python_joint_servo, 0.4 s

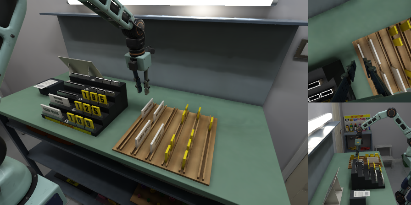R joints 4 30 -5 91 3 50 -3, 599 -82 154, 16 -3 -99, -13 -99 1, 30. Torso joints 372. Base. Camera -7 -391 505, 78 32 -53, 39 -92 1
arm.servo_j([0.074, 0.528, -0.089, 1.585, 0.048, 0.865, -0.047])
arm.gripper.move(0.030)
torso.move(0.372)
base.move(0.000, 0.000, 0.000)

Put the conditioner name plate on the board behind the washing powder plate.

arm.servo_j([0.150, 0.606, -0.046, 1.581, 0.062, 0.789, -0.217])
